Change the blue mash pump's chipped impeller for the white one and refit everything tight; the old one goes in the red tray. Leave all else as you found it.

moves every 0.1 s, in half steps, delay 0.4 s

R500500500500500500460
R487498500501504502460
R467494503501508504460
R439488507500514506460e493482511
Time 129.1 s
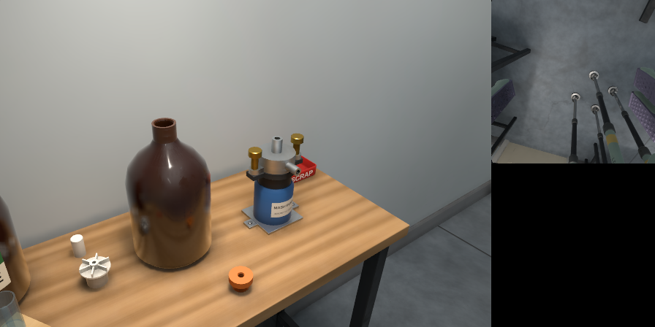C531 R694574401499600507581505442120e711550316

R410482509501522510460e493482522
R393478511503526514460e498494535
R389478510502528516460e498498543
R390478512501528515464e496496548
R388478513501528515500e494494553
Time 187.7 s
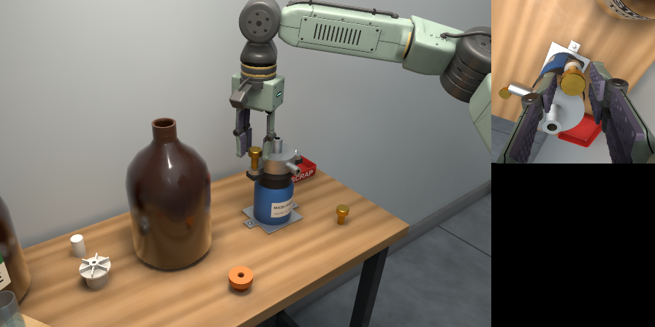C531 R507596434500600500417500556037e594547416

R500500500500522500500
R500500500
R500500500500500500463
hold
hold
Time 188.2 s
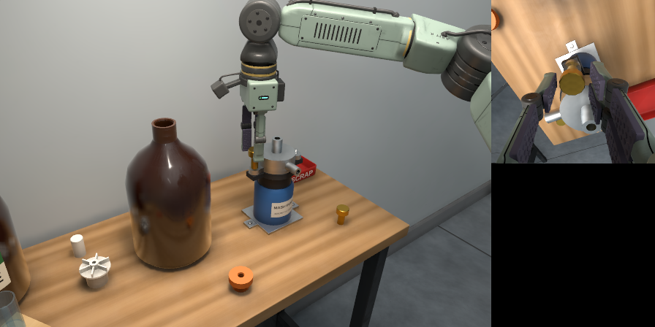C531 R507596434500600500480500598037e594546416

hold
hold
hold
hold
hold
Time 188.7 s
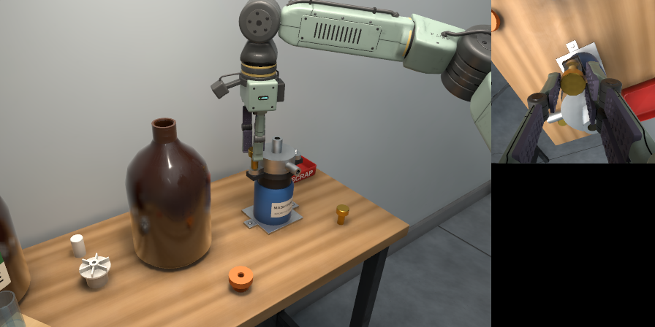C531 R507596434500600500480500598027e594546416

R501500502500492500500
R501500502500454500500
R499500503501412502500e499520509
R499500503501392502500
R501500502500386500500e499522509
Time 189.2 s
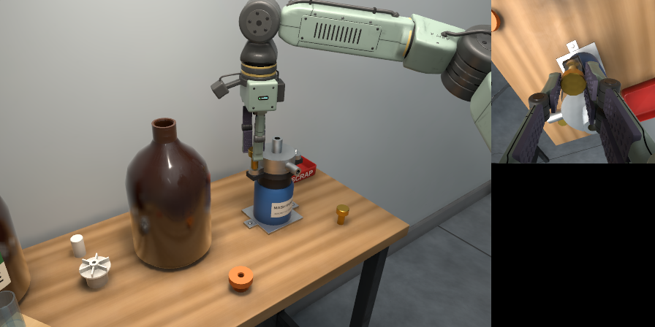C531 R507596434500600500480501598026e594546416

R501500502500388500500
R500500500500388500500e498520507
R500500500500386500500
R500500500500386500500e498518505
R500500500500386500500
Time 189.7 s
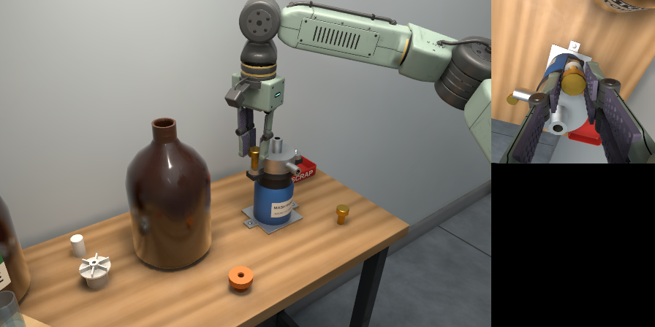C531 R507596434500600500413500550026e594551418

R500500500500388500500e499518504
R500500500500390500500
R503500501500388500500e504492499
R503500501498386501500e505486496
R503500501500388500500
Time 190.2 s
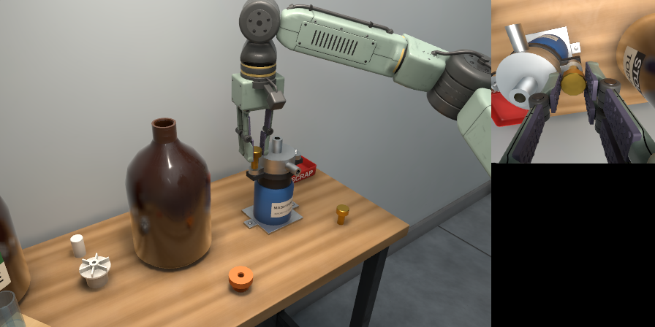C531 R507596434500600500414500450026e593557419

R503500501500388500500e497512503
R503500501500390500500e499488498
R503500501500386500500e501486497
R503500501500388500500
R503500501500386500500e495512504
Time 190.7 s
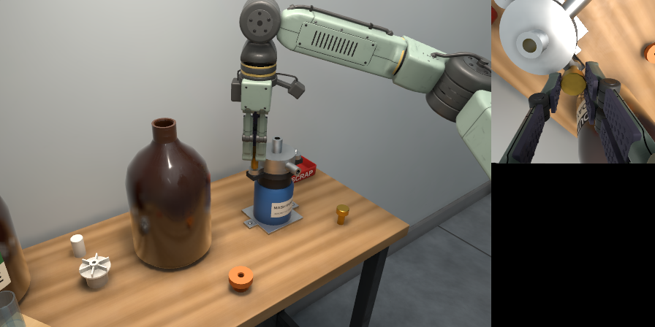C531 R506596434500600500499500400026e593558420

R503498501500388500500e501490497
R503498503500388500500e501488497
R503498503500390500500
R501498504502390499500e497510503
R501498504502388499500e501490497
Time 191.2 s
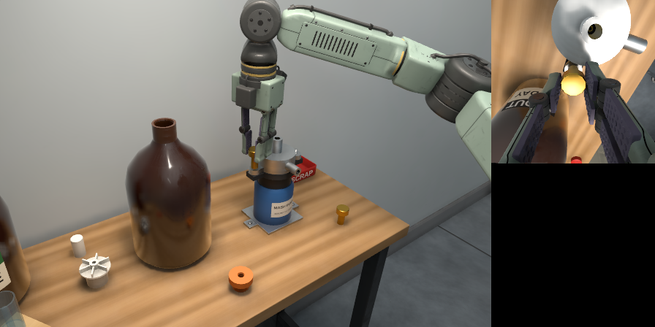C531 R506596434500600500587500450026e593558420

R501498504502388499500e505488496
R501498504500390500500e500502500
R501498504500392500500
R501498504503404501500e499510503
R501498502501440502500
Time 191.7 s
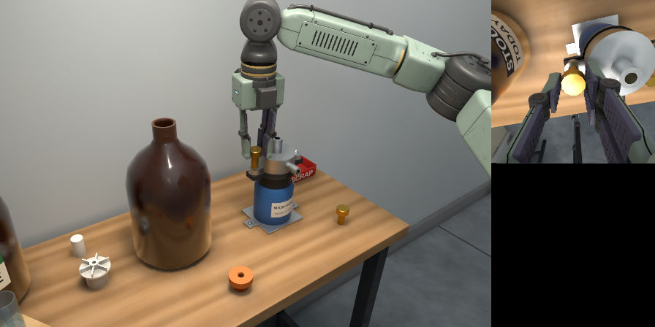C531 R507596434500600499587500549026e593557420

hold
hold
R501498502500500500500
hold
hold
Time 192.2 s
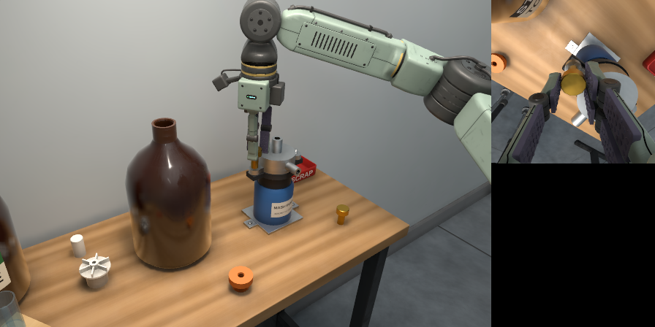C531 R507596434500600500530500596026e592559420

R501498502500502500511
hold
hold
hold
R498502501500508500500
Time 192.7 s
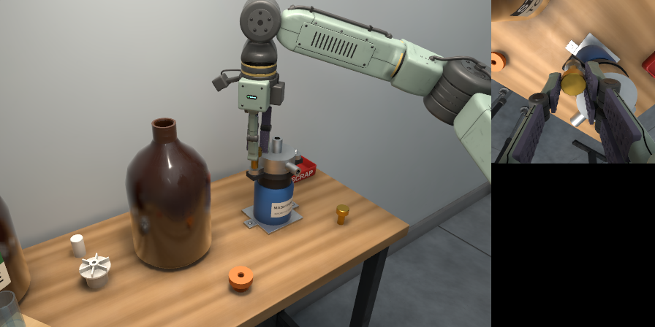C531 R507596434500600500528500596026e592559420

R500500500500546500500
R500500500500588500500e505484496
R500500500500610500500
R500500500500612500500e502478495
R500500500500614500500
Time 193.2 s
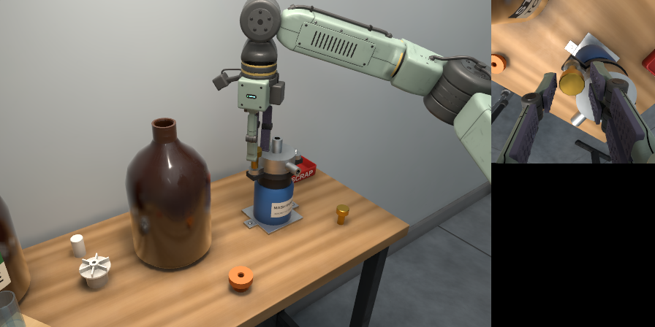C531 R507596434500600500534500594037e592559420

R500498500502612499500e504480494
R500500500500610500500
R500500500500612500500e504478492
R500500500500614500500
R500500500500612500500e503476490
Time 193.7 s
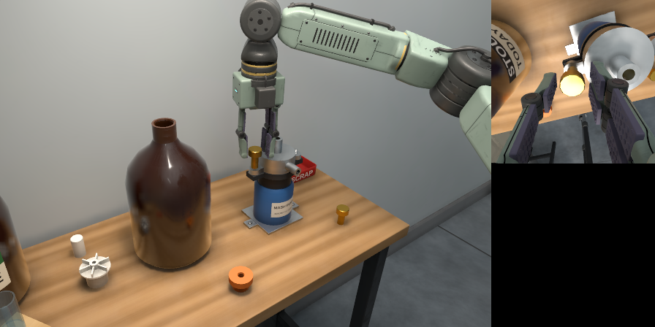C531 R507595434500600500598500522037e593555419

R500500500500614500500
R500500500500614500500e503474490
R500500500500610500500e501494497
R500500500500612500500
R500500500500614500500
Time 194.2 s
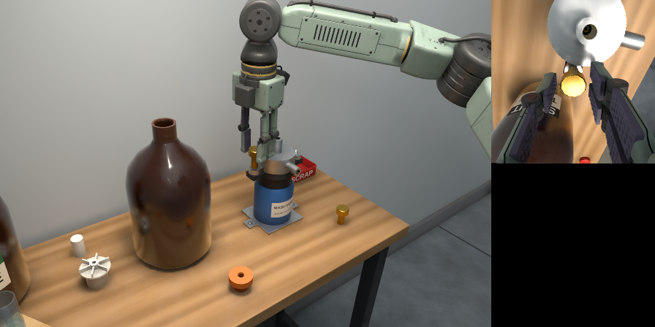C531 R507596434500600500568500427037e594550417

R500498500500614500500e501502502
R500500500500612500500
R500502500500612500500e501504502
R500500500500612500500
R500500500500612500500
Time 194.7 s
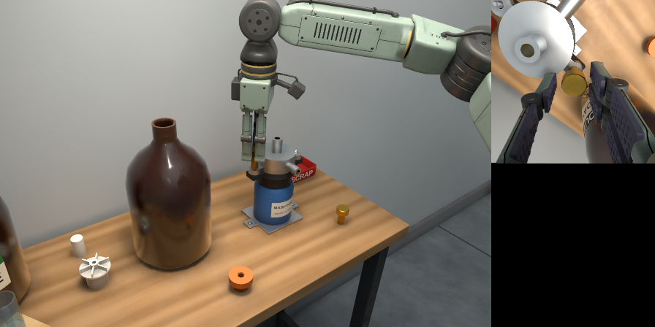C531 R507595434500600500471500404037e594546416

R500500500500610500500e501504502
R500500500500614500500
R500500500500614500500
R500498500500614500500e501506502
R500500500500614500500
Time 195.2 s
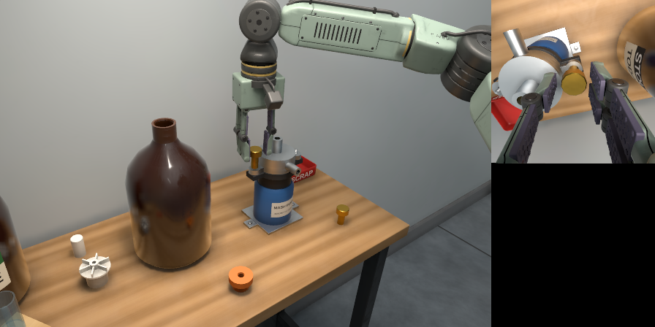C531 R507595434500600500403500476037e594546416

R501502502500610500500
R500498500500606500500e502474489
R500498500500592500500
R500500500500558500500
hold
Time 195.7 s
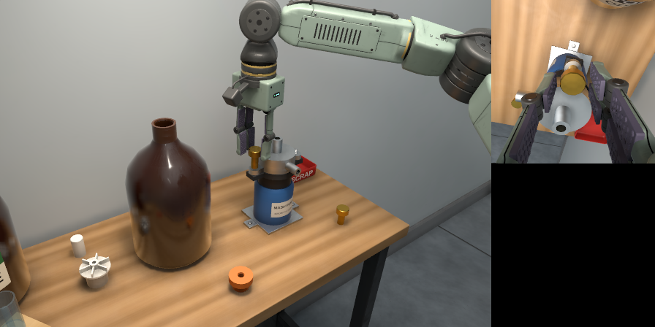C531 R507596434500600500431500572037e594547416

R500500500500502500500
R500500500500500500463
hold
hold
hold
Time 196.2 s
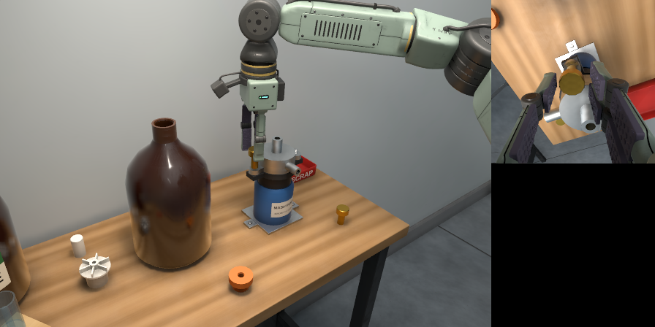C531 R507596434500600500478500598037e594543415

hold
hold
hold
hold
R499500503501492502500
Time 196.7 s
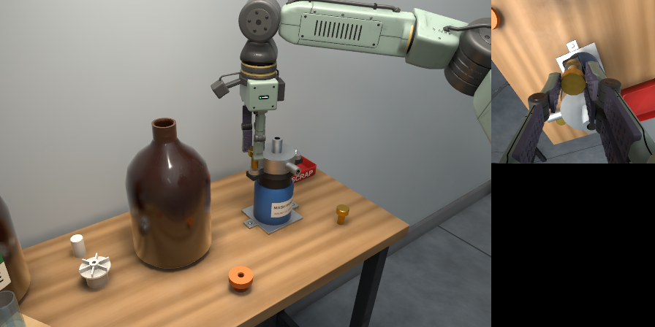C531 R507596434500600500478500598027e594543415

R499500503501454502500
R499500503500412500500e501520508
R499500503500390500500
R501500502501386502500e503522509
R500500500500386500500
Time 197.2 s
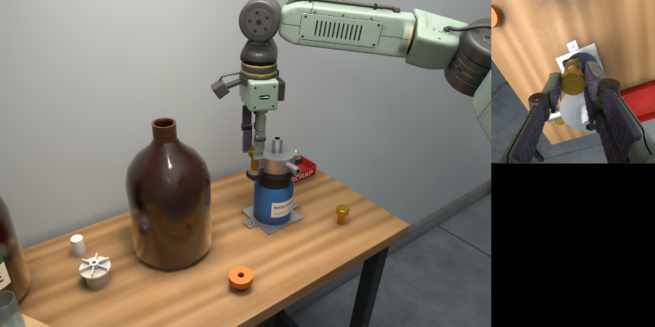C531 R507596434500600500473500596026e594544415

R500500500500388500500e496522508
R500500500500390500500
R500500500500388500500e498520507
R500500500500386500500
R500500500500388500500e498516505
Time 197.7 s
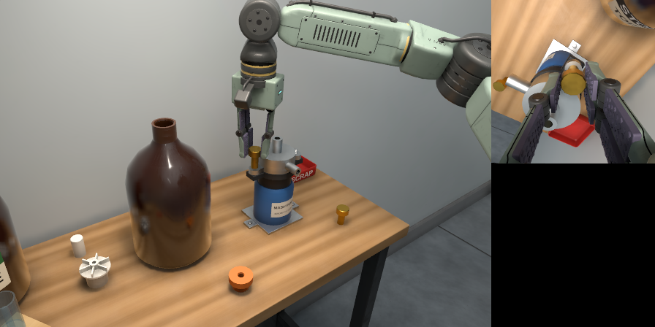C531 R507595434500600500404500528026e594550417

R500500500500388500500
R502500499500388500500
R503500501500388500500e498516505
R503500501500386500500e501488497
R503500501500388500500e503486497
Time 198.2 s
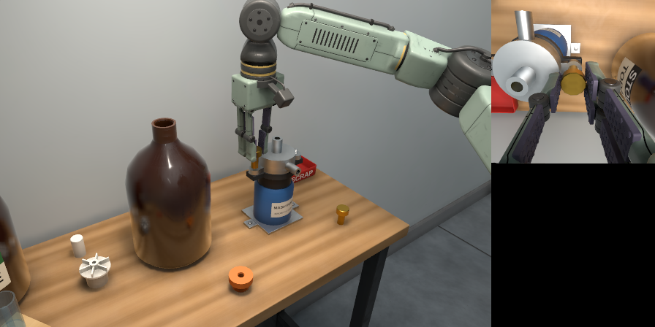C531 R506595434500600500427500432026e593555419

R503498501500390500500
R503498501500388500500e497512503
R503498501500386500500e501490497
R503498501500386500500e501488497
R503498503502386499500
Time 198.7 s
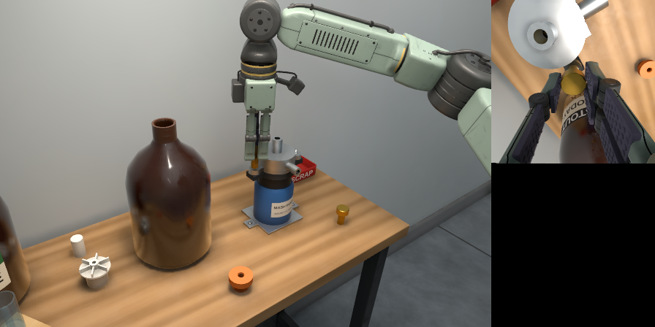C531 R506595434500600500522500402026e593556419

R503498503502388499500e497510503
R501498504502390499500e501490497
R501498504502388499500e501484496
R501498504502388499500
R501498504502386499500e499510503
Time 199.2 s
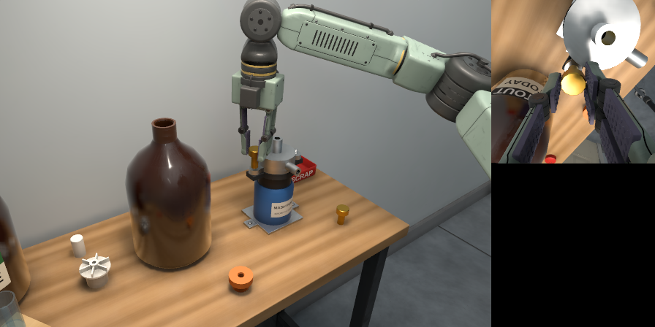C531 R506595434500600500595500470026e593558420

R501498504500390500500
R501498504500398500500e499512503
R501498504501410502500
R501498502501444502500
hold
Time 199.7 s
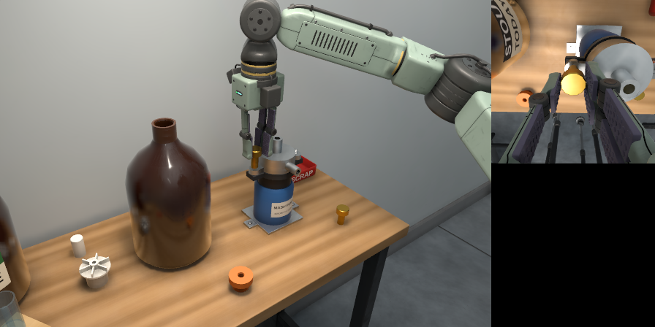C531 R507595434500600499574500568026e593558420

R499498503500496500500
hold
hold
R501498502501502502511
hold
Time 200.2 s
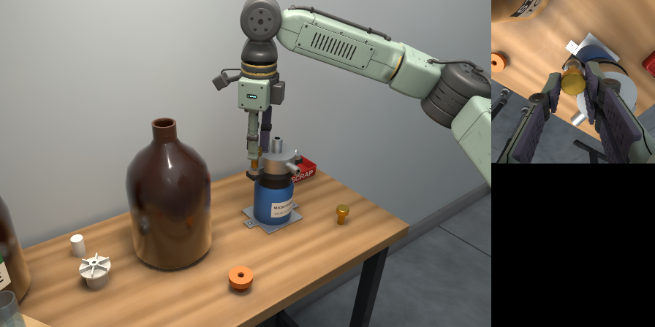C531 R507595434500600500529500596026e592561421

R499498503500502500500
R498500501
R500502500500508500500
R500500500500546500500e503486497
R500500500500588500500
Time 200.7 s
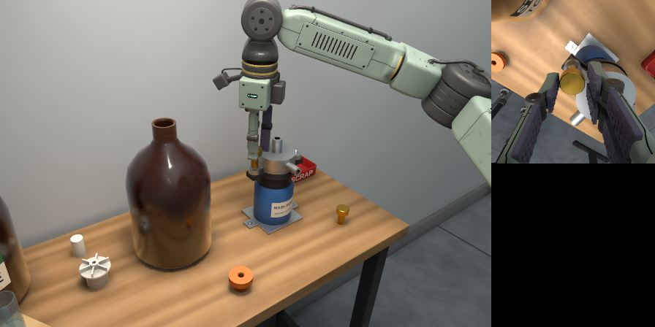C531 R507595434500600500529500596035e592561421

R500500500500608500500e505482496
R500500500500612500500
R500500500500610500500e502480495
R500500500500610500500
R500500500500612500500e504482494
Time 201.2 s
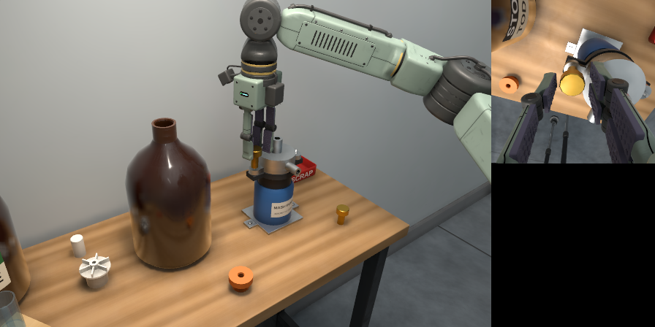C531 R507595434500600500567500574037e592559420

R500500500500614500500
R502500499500614500500e504480494
R500500500500612500500
R500500500500612500500e499474492
R500500500500612500500
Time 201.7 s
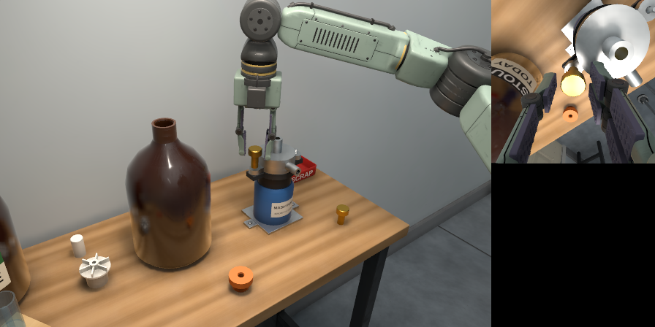C531 R507595434500600500600500491037e593555419

R500498500500614500500e503474490
R500500500500610500500
R500500500500612500500e500500500
R500500500500612500500
R500500500500612500500e500502500
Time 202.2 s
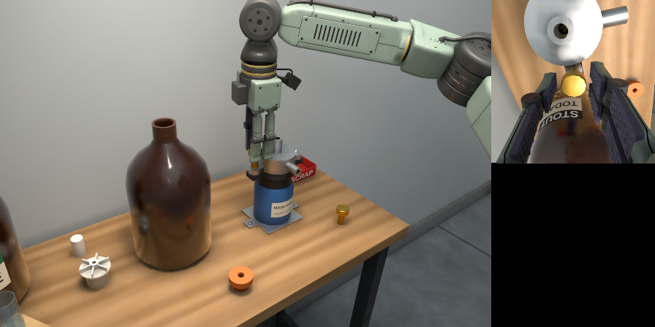C531 R507595434500600500532500405037e594549417

R500500500500614500500
R500500500500612500500
R500500500500610500500e501506502
R500500500500612500500
R500502500500612500500
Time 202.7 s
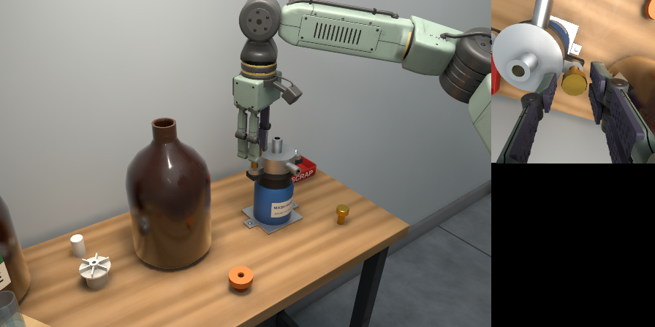C531 R507595434500600500434500425037e594547416

R500500500500614500500e500498500
R500500500500612500500
R501502502500612500500e502498499
R500500500500610500500e499506503
R500500500500600500500
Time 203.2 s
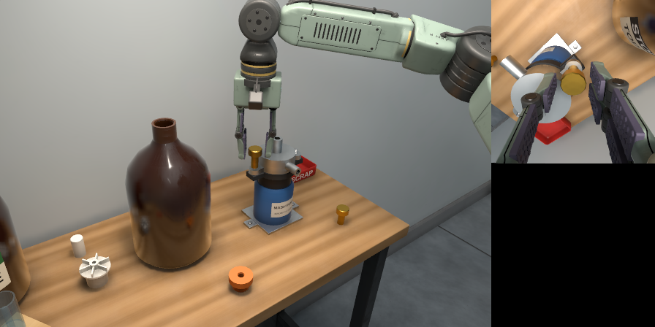C531 R507595434500600500402500519037e594547416

R500500500500582500500
R500498500500548500500
R500500500500518500500
hold
R500500500500500500463
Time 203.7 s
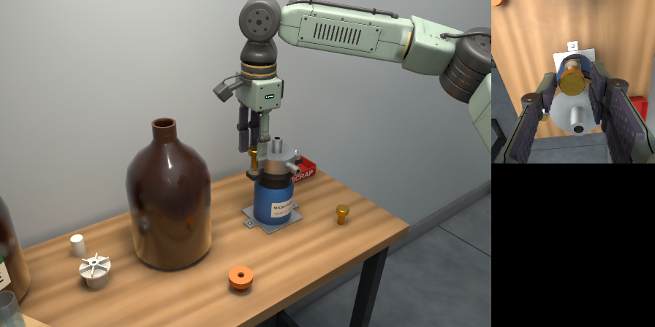C531 R507596434500600500460500592037e594547416

hold
R500500500
hold
hold
hold
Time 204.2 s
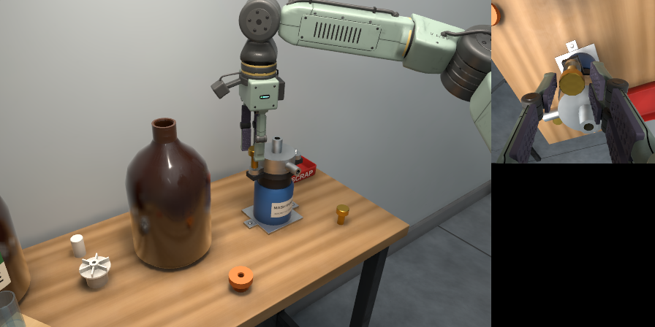C531 R507595434500600500474500597036e594546416

hold
hold
R499500503501492502500
R499500503501454502500
R499500503500412500500e498518507
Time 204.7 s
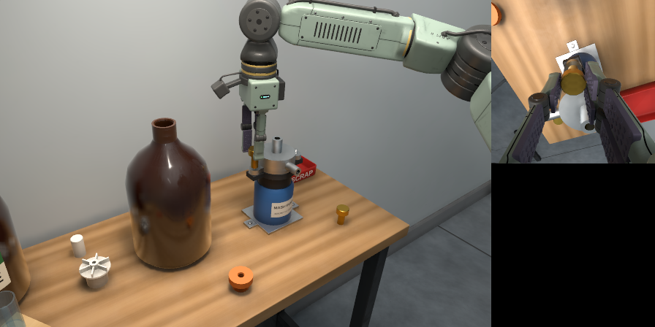C531 R507595434500600499474501597026e594546416

R499500503500390500500
R500500500501386502500e499522509
R500500500501388502500
R500500500500388500500e498520507
R500500500500388500500
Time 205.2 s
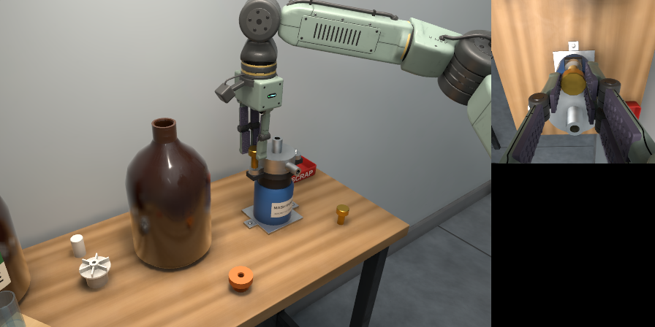C531 R507595434500600500436501577026e594548417

R500500500500388500500e498518505
R500500500500388500500
R500500500500386500500e498518505
R502500499500386500500
R502500499500388500500e504492499
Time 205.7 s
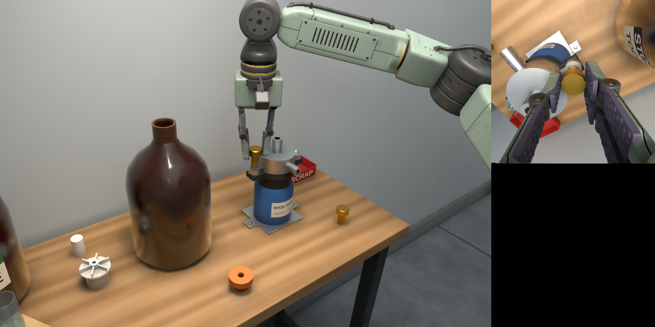C531 R507595434500600500401500484026e593554419

R503498501500386500500e503486497
R503498501500390500500
R503498501499390498500e499514503
R503498501499388498500e503490497
R503498501500386500500e503486497
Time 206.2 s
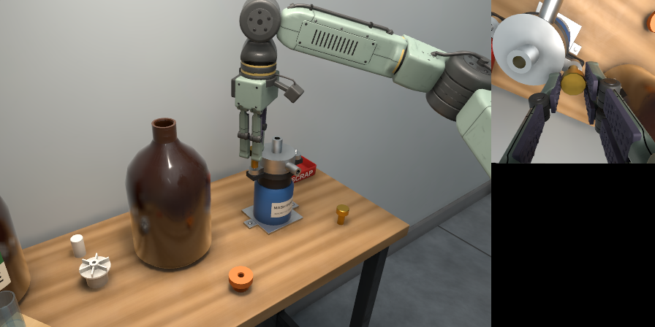C531 R506595434500600500456500410026e593557420

R503498501500390500500
R503498503499386498500e496510501
R503498503500386500500e501488497
R503498503502388499500e503486497
R501498504502388499500
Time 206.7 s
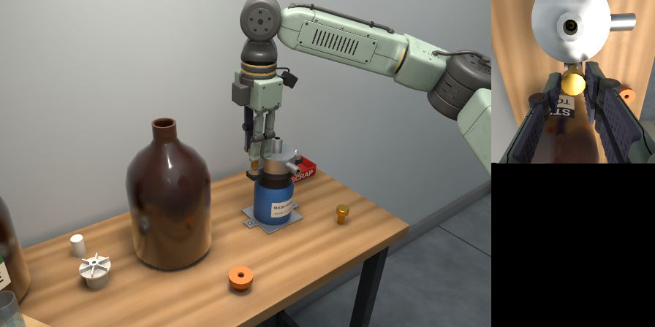C531 R506595434499600500563500422026e593557420

R501498504502390499500e494508502
R501498504502390499500e503488497
R501498504502388499500e503486497
R501498504502390499500e500500500
R501498504500398500500
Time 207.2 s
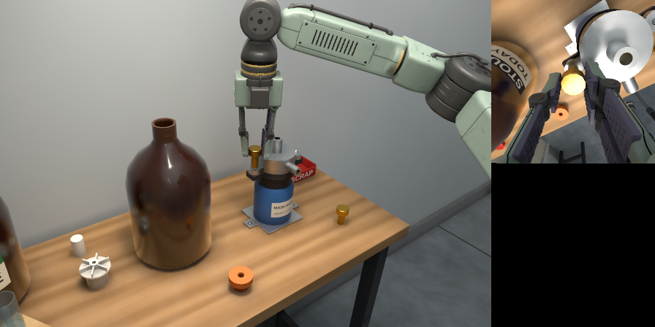C531 R507595434500600499599500516026e593558420

R501496504500418500500e498506501
R499494503503452501500
R501492502
R501494502
hold
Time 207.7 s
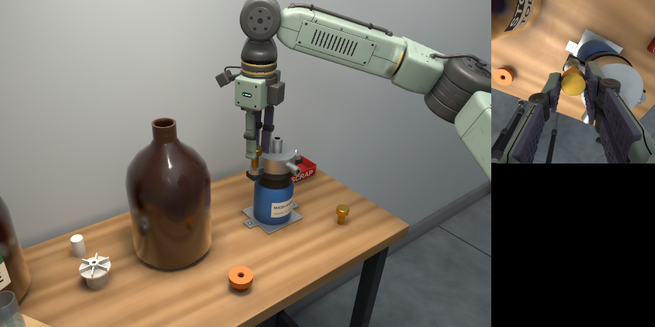C531 R507595434500600499542501591026e592558420

hold
R501492502500502500500
R502486499500504500500
R509480484500506500500
R519482470500508500500
R536496451500508500500
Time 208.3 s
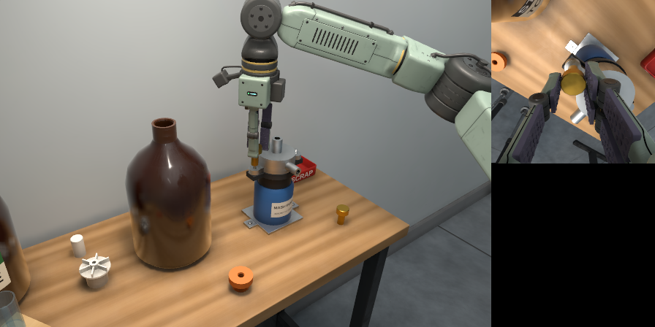C531 R507594434500600500529500596026e592558420

R545518437499508498500e556506503
R553546434499508498500e563516505
R556566437497508499500e561530506
R555582446497506499500e563540505
R553590458498506501500e563548503
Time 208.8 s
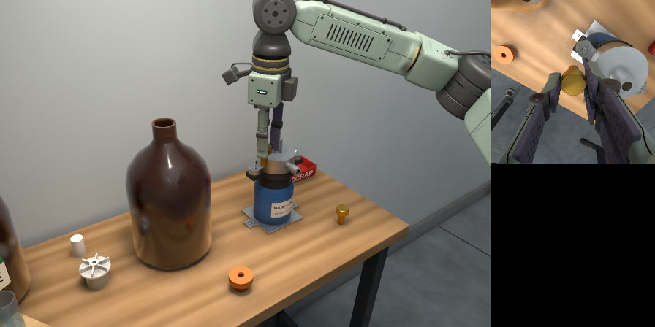C531 R512591426500600501534499594026e597557420

R551596469498508501500e558550501
R548594479497508499500e551550499
R540588486499506498500e542546498
R529574492500506500500e535534496
R516550498500506500500e520522497
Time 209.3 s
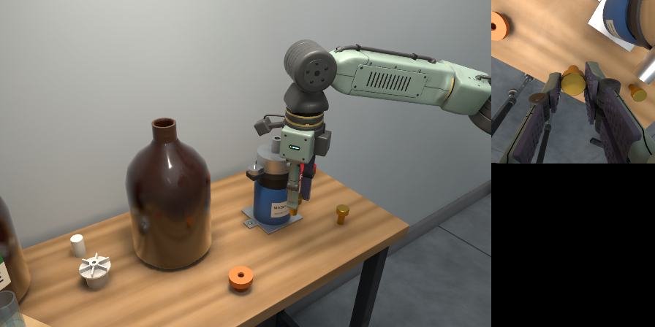C531 R527611412500600501540499591026e614565421

R509532501500506500500
R504518499500504500500
R502510499500502500500
R500504500500502500500
hold
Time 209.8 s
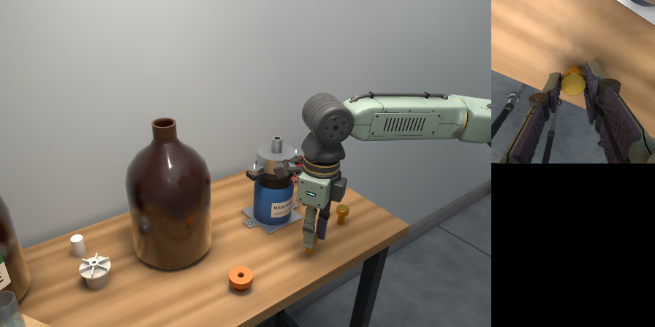C531 R535631410500600500546500589026e624575420

hold
R500502500500500500518
hold
hold
hold
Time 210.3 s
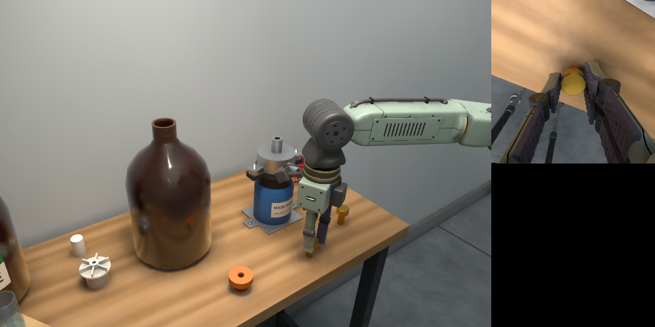C531 R535632409500600500548500588026e625577420

hold
hold
R500492500
R500476500
R499456504503502503500
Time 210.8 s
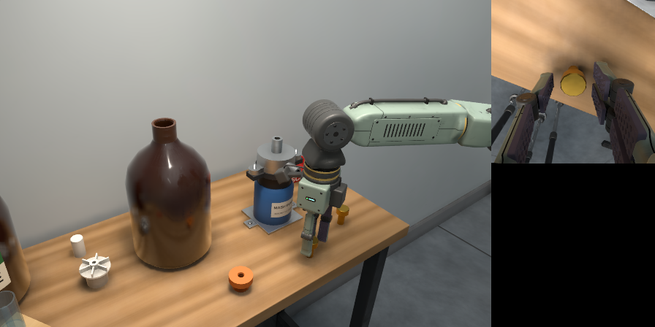C531 R535633409500600500548500588044e625577420

R501434508508506506500
R503420514515512512496e521454488
R504416522519518517500e533454484
R501420532522520520500e534464483
R493424539523520524500e528468484
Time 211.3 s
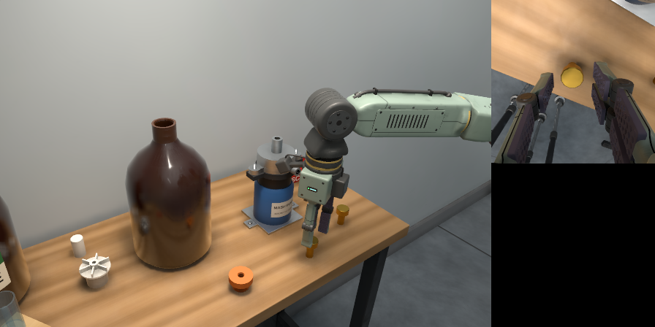C531 R535628410499600501548500588044e625575420

R484424544524520525500e522472486
R477430549521520524500e516478490
R470440553521518524500e504484494
R461448558520518527500e499490498
R458464560520518527500
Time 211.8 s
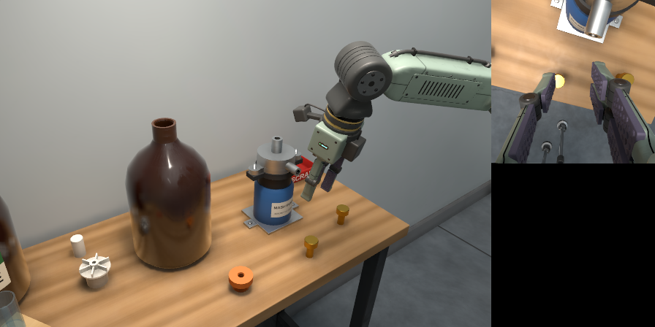C531 R534604418483596522564494577040e632564416

R456484560518516526500
R461502550514512521500
R475512530508506512500
R486512515
hold
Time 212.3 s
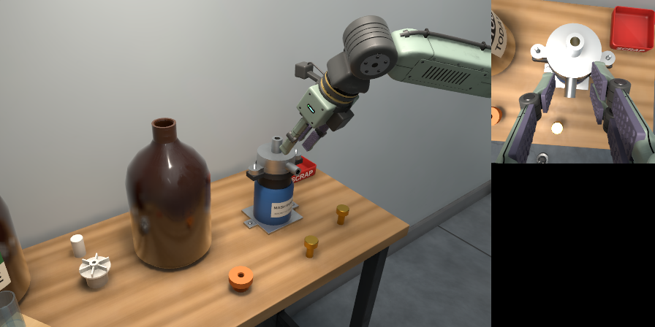C531 R525590433467584544577497564040e633560415

hold
hold
hold
R499506503
R496512506
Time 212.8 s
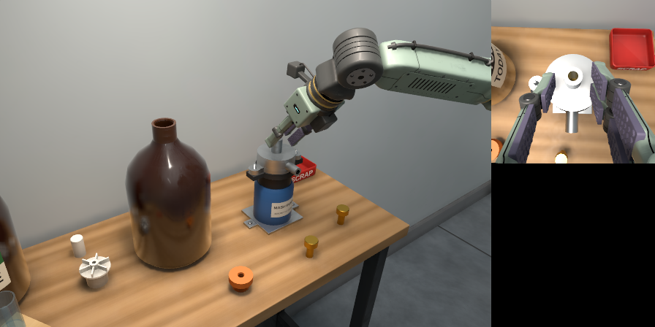C531 R520592439463579549580500560040e631564416

R494514506
R494514506
hold
hold
R500500500
R500500500500500500460
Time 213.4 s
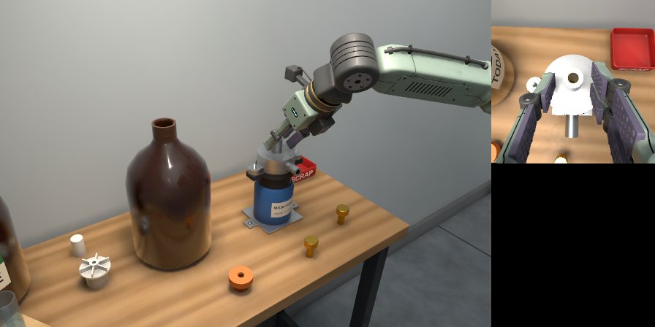C531 R519594440463579549580500560040e630565417

hold
hold
hold
hold
hold
hold
